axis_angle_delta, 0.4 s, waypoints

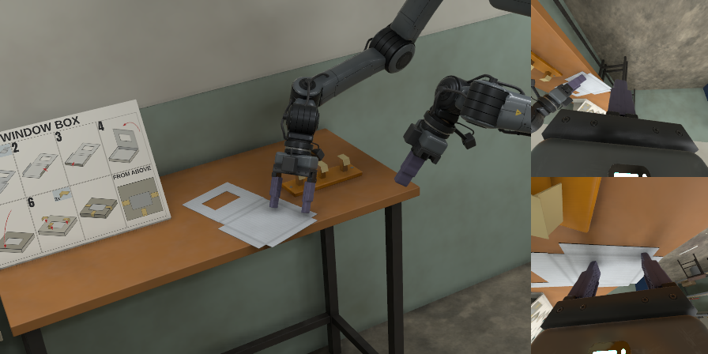R 595 -234 819, 42 27 -87, -54 84 0, 74. L 458 21 946, 47 -25 -85, 47 88 0, 0. Base. Camera 1373 1165 1709, -41 -79 -45, -86 50 -9

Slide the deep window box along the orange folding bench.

right position: -0.7 0.3 -0.5; rotation: -0.16 0.23 0.96 2.5; gripper: 7.4
left position: -0.1 0.1 0.0; rotation: 0.65 0.76 0.07 0.1; gripper: 0.1
